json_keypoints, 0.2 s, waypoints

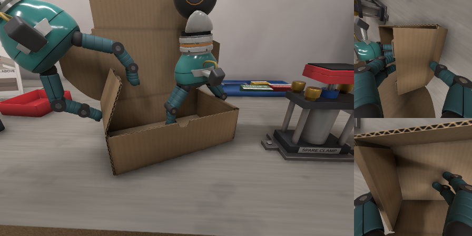R 487 -209 23, 1 -8 -100, -1 100 -9, 94, tips 0 -53 146, 12 68 145, -12 49 146. L 480 -40 107, 3 -64 -77, -3 77 -64, 68, tips 0 43 143, 12 -42 144, -12 -42 144. Base. Head -22 27. Camera 189 -35 200, 83 -34 -45, -38 -92 0
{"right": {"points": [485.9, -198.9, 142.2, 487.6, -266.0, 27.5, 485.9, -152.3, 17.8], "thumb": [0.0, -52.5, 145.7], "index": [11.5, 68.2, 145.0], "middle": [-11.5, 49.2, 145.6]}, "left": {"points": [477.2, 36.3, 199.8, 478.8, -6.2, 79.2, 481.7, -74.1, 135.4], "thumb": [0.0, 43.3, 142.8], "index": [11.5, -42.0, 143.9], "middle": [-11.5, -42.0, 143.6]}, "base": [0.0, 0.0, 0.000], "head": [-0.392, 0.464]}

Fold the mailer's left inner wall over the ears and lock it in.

{"right": {"points": [485.5, -196.9, 132.0, 486.1, -261.1, 19.1, 484.9, -162.5, 6.7], "thumb": [0.0, -45.5, 146.2], "index": [11.5, 57.1, 147.9], "middle": [-11.5, 43.1, 146.5]}, "left": {"points": [477.8, 36.4, 198.4, 479.4, -7.7, 79.0, 482.3, -72.8, 133.2], "thumb": [0.0, 40.5, 142.7], "index": [11.5, -41.6, 143.6], "middle": [-11.5, -41.7, 143.3]}, "base": [0.0, -0.1, 0.000]}
